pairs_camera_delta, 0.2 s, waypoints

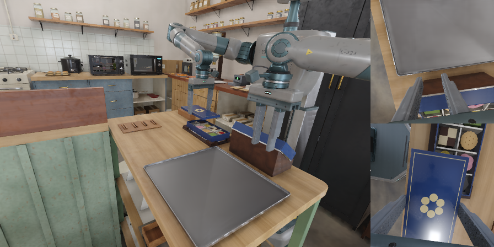R 74 -69 939, -5 93 36, -86 15 -50, 105. L 230 58 534, -4 94 35, -52 -32 80, 39. Base. Camera 345, 5 -93 -35

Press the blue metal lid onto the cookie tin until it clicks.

R: position x=+32 y=+25 z=-60 rotation rx=-0.6 ry=+0.0 rz=-0.2 grip=-16 | L: position x=+0 y=+0 z=+0 | base forward=+0 left=+0 turn_left=+0.0
